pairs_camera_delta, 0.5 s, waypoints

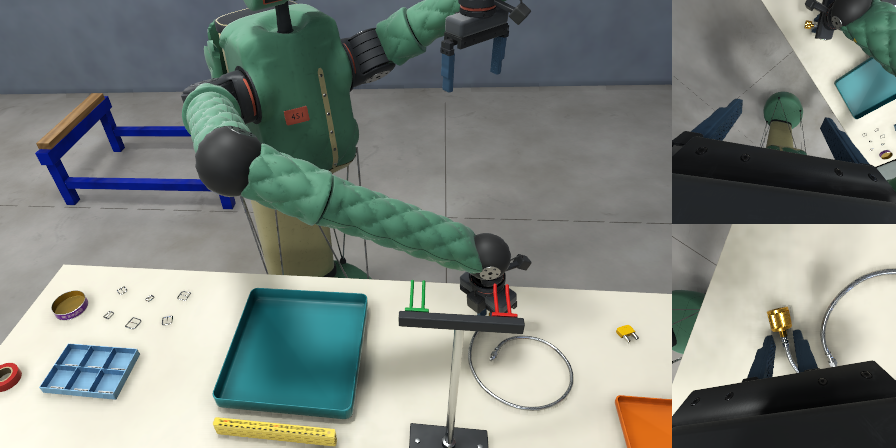R 330 203 1136, 22 68 70, 59 47 -65, 26. L 264 -287 1016, 9 77 64, -86 38 -34, 110. Camera 930, -9 -77 -63

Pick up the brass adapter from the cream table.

R: position x=+3 y=+6 z=+8 rotation rx=-0.1 ry=+0.1 rz=-0.2 | L: position x=+0 y=-1 z=+0 rotation rx=+0.0 ry=+0.1 rz=-0.1
